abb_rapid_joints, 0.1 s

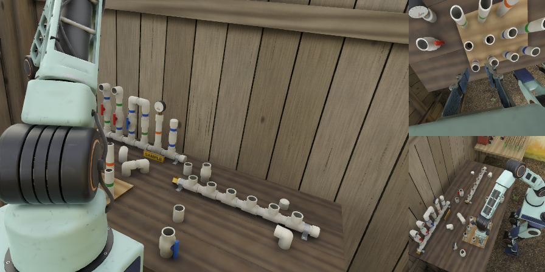R joints -36 41 28 98 -25 48 75, 313 429 128, 0 -1 -100, 1 -100 1, 46. Torso joints 394. Base. Camera -177 -302 564, 85 36 -37, 43 -89 12
MoveAbsJ [-36.1,40.9,28.2,97.8,-24.8,48.4,75.1], vmax, fine, tool0;
g_MoveTo 46.4;
Set_torso [394.3];
Set_base [0.0,0.0,0.0];

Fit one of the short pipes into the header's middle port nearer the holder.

MoveAbsJ [-36.8,41.9,27.6,97.9,-25.3,46.8,75.8], vmax, fine, tool0;
Set_base [-0.1,-0.3,0.0];
